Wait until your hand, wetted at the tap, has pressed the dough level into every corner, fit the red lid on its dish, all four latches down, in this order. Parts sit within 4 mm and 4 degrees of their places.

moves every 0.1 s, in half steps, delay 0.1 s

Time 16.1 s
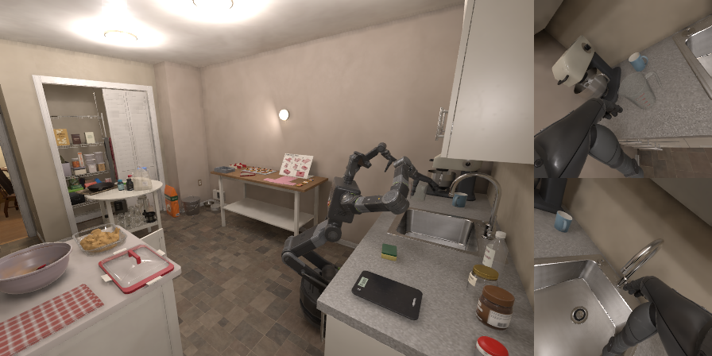C515 R730610576520598496596480481096t515488623i521606624m504606625r487607622l472604602e658605523 L759611727500600500402500521096t515512623i521394624m504394625r487393622l472396602e692613773

R587528423497500483500
R592528426498498482500
R592528426496498481500
R590528425496500481500
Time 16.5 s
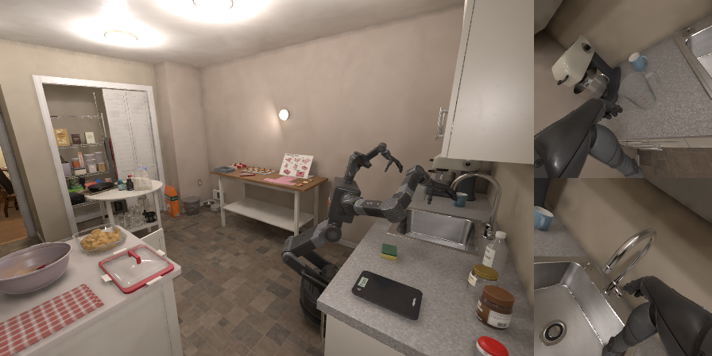C515 R746616560530595495594469483096t515488623i521606624m504606625r487607622l472604602e656614520 L760612727500600500402500521096t515512623i521394624m504394625r487393622l472396602e692613773

R590528425496500481500
R592530426498500482500
R587528430498498482500e519520503
R557518454
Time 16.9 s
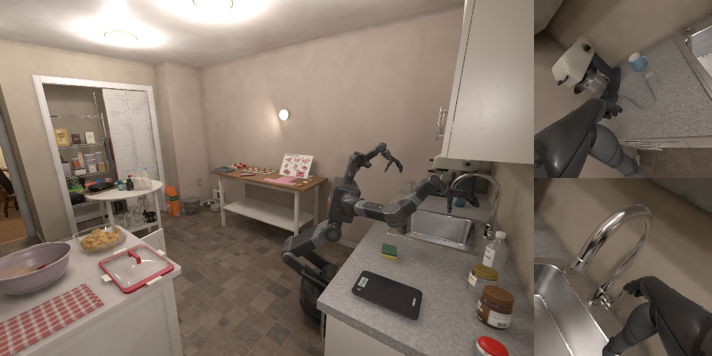C515 R764622546541591493589458484096t515488623i521606624m504606625r487607622l472604602e658620519 L760611727500600500402500521096t515512623i521394624m504394625r487393622l472396602e692613773

R523504479498500492500
hold
hold
R499498502
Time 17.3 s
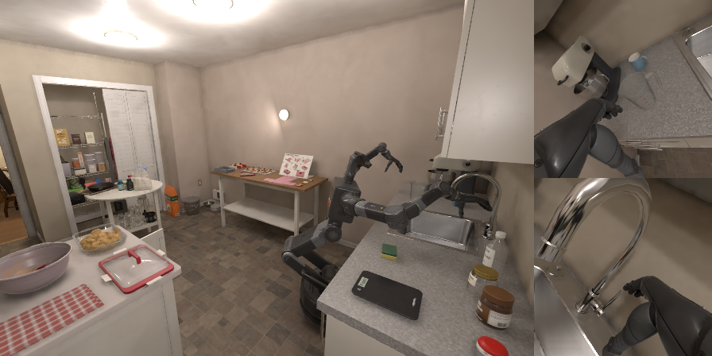C515 R772624540546588492587453485096t515488623i521606624m504606625r487607622l472604602e659621519 L760611727500600500402500521096t515512623i521394624m504394625r487393622l472396602e692613773

hold
hold
R499496502
hold
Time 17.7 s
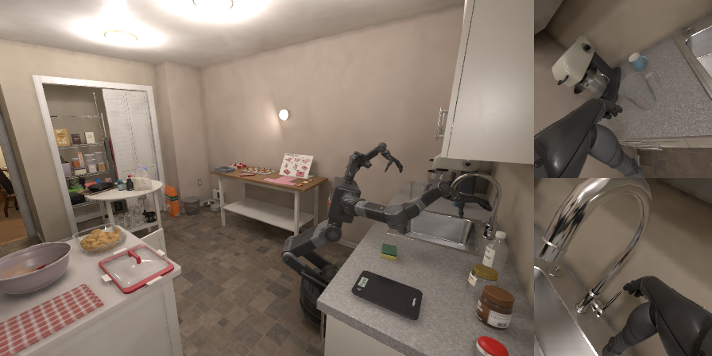C515 R772625540546588492587453485096t515488623i521606624m504606625r487607622l472604602e659621519 L760611727500600500402500521096t515512623i521394624m504394625r487393622l472396602e692613773

hold
hold
R535502487
R571508475
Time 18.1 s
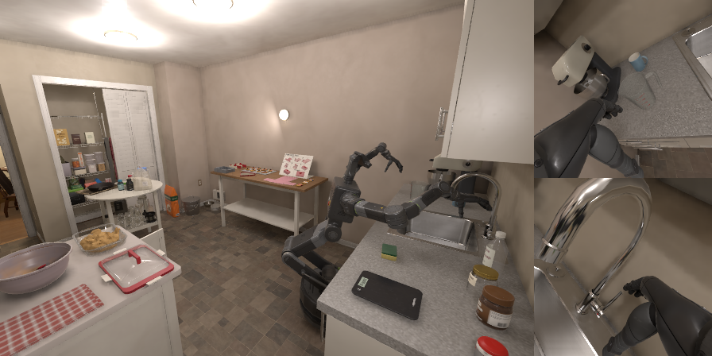C515 R772624540546588492587453485096t515488623i521606624m504606625r487607622l472604602e659621519 L760611727500600500402500521096t515512623i521394624m504394625r487393622l472396602e692613773

R586526471
R571540475
R542556484
R514560493
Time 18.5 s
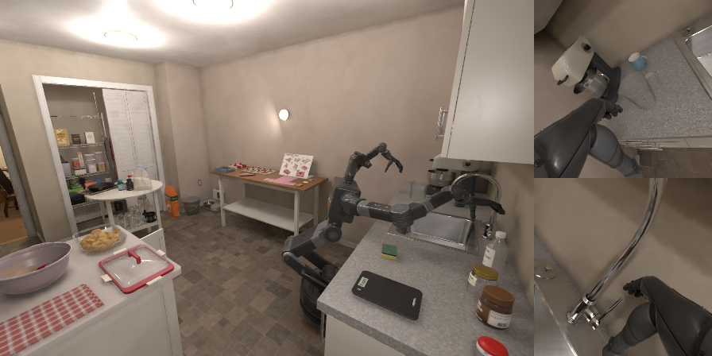C515 R786629535546589492587454485096t515488623i521606624m504606625r487607622l472604602e669622524 L760612727500600500402500521096t515512623i521394624m504394625r487393622l472396602e692613773

R488548504
R474524514
R466516518
R465508520i499498501
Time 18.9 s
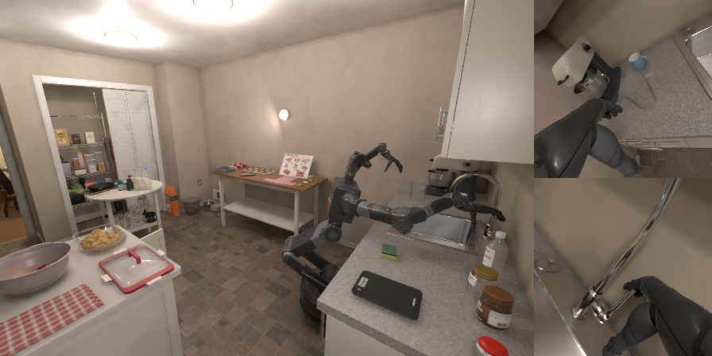C515 R786638536547588492587453485096t515488623i522607624m504606625r487607622l472604602e669626523 L759611727500600500402500521096t515512623i521394624m504394625r487393622l472396602e692613774

R463510523
R464510522m501495502
R476508515i499499500m501493502
R488498504m501492502
